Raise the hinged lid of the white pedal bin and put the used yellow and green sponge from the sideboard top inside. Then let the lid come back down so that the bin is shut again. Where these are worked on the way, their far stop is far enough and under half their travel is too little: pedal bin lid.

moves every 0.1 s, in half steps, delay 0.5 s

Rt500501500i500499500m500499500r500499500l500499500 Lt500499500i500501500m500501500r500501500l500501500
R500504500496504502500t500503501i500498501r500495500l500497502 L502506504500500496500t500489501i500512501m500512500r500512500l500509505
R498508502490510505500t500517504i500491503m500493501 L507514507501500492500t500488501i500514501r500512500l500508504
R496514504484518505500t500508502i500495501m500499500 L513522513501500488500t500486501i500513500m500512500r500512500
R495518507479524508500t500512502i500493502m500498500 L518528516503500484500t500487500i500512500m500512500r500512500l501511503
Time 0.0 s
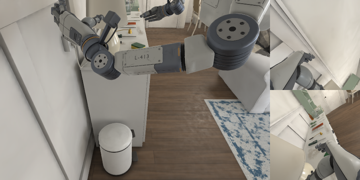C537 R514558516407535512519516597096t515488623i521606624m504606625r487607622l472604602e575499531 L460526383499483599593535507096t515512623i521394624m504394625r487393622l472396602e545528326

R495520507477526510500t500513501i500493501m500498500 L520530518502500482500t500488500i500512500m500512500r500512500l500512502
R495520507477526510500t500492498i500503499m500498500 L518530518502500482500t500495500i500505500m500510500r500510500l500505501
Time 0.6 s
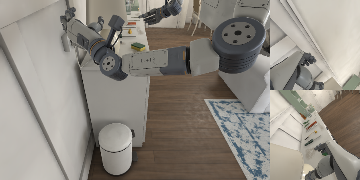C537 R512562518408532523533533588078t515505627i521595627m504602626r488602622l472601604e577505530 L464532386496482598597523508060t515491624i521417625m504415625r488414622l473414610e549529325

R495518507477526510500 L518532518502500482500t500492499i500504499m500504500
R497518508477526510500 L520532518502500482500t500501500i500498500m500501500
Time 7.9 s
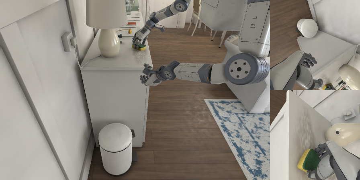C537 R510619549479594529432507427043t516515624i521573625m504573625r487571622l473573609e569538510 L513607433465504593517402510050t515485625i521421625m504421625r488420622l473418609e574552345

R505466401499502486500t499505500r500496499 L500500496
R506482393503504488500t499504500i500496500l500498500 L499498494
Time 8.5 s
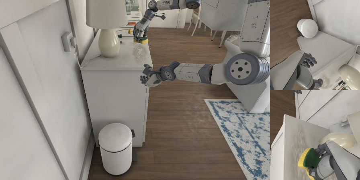C537 R512600533492597522434512426037t516518624i521570625m504569625r487566622l473566609e588535513 L513607431465504593517402511050t515485625i521421625m504421625r488420622l473418609e574551343

R523500396500506496500t500506500m500498500e523524462 L500500496
R525498397496506498500e524526456 L500500496
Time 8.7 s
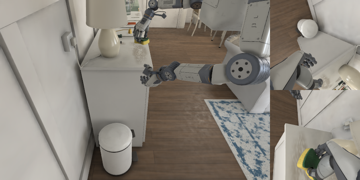C537 R514599521497597524433516427038t516516625i521570626m504568625r487565622l473565609e592536511 L513607430465504593517402510050t515485625i521421625m504421625r488420622l473418609e574551343

R529498399494506499500e526524455 L499498494
R533496399492504501500t499507499e530520455 L499498494
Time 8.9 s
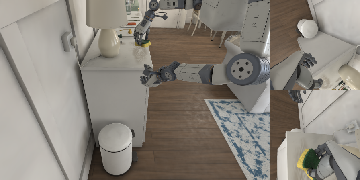C537 R515599506502596526432521429040t516514625i521570626m504568625r487564623l473564609e594537509 L513607430465504594517402511050t515485625i521421625m504421625r488420622l473418609e574551342

R535494400492504503500e534516453 L501498494
R537494402490504503500e538512448 L501500494
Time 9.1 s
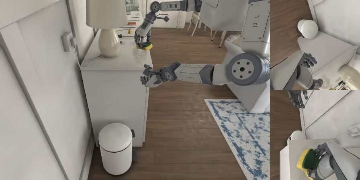C537 R517598498504596527432522430041t515514625i521570626m504568625r487564623l473564609e596540505 L513607429465504593517402510050t515485625i521421625m504421625r488420622l473418609e574550342

R536494410490504503500e538506448 L499500494
R532496427492502503500e534500455 L500500496
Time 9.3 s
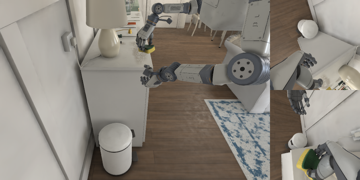C537 R520598487505597525430521432041t516513625i521570626m504568626r487564623l473564609e599542500 L513607429465504593517402510050t515485625i521421625m504421625r488420622l473418609e574550341

R522498452494500503500t499507500e523498470 L500500498
R510498477e511500487 L500500498
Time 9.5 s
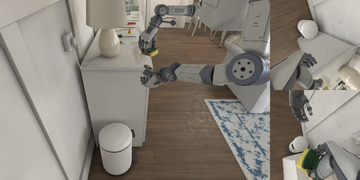C537 R524598476504597523429519432041t516513625i521570626m504568626r487564623l473564609e603544495 L513606428465504594517402510050t515485625i521421625m504421625r488420622l473418609e574550341

R501500494498500500500e502500498
R500500500e500500502
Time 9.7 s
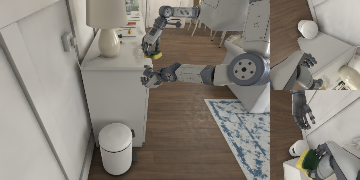C537 R529597463503598518427515433041t516513625i521570626m504568626r487564623l473564609e607545489 L513606427465504593517402510050t515485625i521421625m504421625r488420622l473418609e574550340

Re500500502
hold
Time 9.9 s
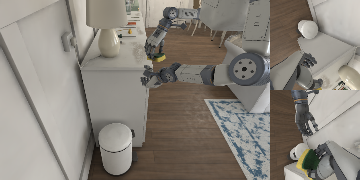C537 R531597457502599516427513433042t516513625i521570626m504568626r487564623l473564609e610545485 L513606427465504593517402510050t515485625i521421625m504421625r488420622l473418609e574549340

hold
R500502500
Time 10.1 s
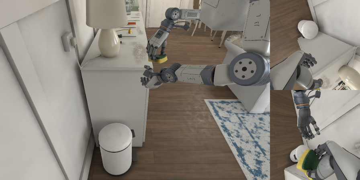C537 R532596456502599516427512433042t516512625i521570626m504568626r487564623l473564609e610545485 L513606427465504594517402510050t515485625i521421625m504421625r488420622l473418609e574549340

R500508500e500506500 L500506500e496506498
R500516500e500516500 L500516500e496516498
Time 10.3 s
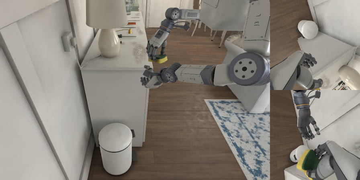C537 R532596456502599515427512433042t516512625i521570626m504568626r487564623l473564609e610545485 L513606427465504593517402510050t515485625i521421625m504421625r488420622l473418609e574550340

R500524500e500526500 L500524500e498526500
R500530500e500532500 L500532500e500532500
R500538500e500538500 L500540500e500538500
R500546500e500542500 L500546500e498542502
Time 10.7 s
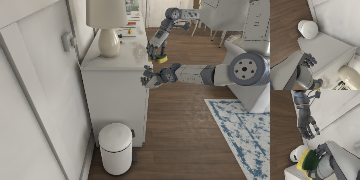C537 R532597456502599515427512433042t516512625i521570626m504568626r487564623l473564609e610545485 L513606427465504593517402510050t515485625i521421625m504421625r488420622l473418609e573550340

R500552500e500542500 L500552500e496542502
R500548500e500542500 L500548500e496542502
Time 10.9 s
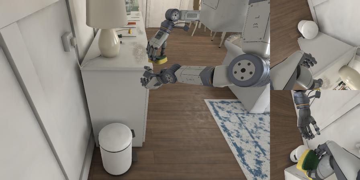C537 R532600456502599515427512433042t516512625i521570626m504568626r487564623l473564609e610548485 L513610427465504593517402510050t515485625i521421625m504421625r488420622l473418609e573553339

R500542500e500540500 L500542500e498540500
R500538500e500540500 L500538500e502540500
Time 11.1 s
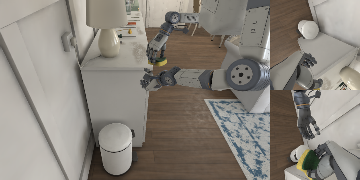C537 R532604456502599515427512433042t516512625i521570626m504568626r487564623l473564609e610552485 L513614427465504593517402510050t515485625i521421625m504421625r488420622l473418609e573557340

R500538500e500540500 L500538500e502540500
R500540500e500540500 L500540500e500540500
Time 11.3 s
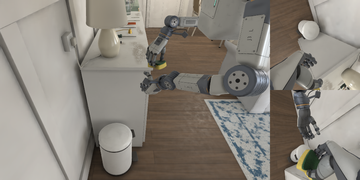C537 R532610456502599515427512433042t516512625i521570626m504568626r487564623l473564609e610557485 L513620427465504593517402510050t515485625i521421625m504421625r488420622l473418609e572561340

R500540500e500540500 L500540500e500540500
R500538500e500540500 L500538500e500540500
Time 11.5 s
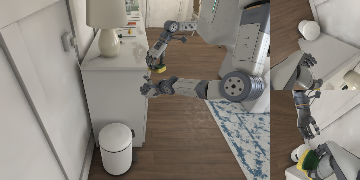C537 R531614456502599515427512433042t516512625i521570626m504568626r487564623l473564609e610561485 L513623427465504594517402510050t515485625i521421625m504421625r488420622l473418609e572566340

R500540500e500540500 L500540500e500542500
R500540500e500540500 L500540500e500542500
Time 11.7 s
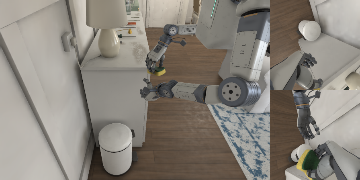C537 R531619456502599515427512433042t516512625i521570626m504568626r487564623l473564609e610566485 L513629427465504593517402510050t515485625i521421625m504421625r488420622l473418609e572570340

R500542500e500542500 L500542500e500542500
R500540500e500542500 L500540500e500542500
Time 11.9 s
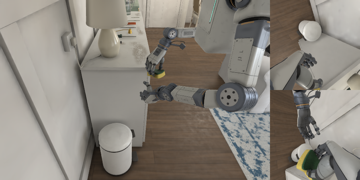C537 R532623456502599515427512433042t516512625i521570626m504568626r487564623l473564609e610570485 L513633427465504593517402510050t515485625i521421625m504421625r488420622l473418609e572575340

R500542500e500542500 L500542500e500542500
R500540500e500540500 L500540500e500542500
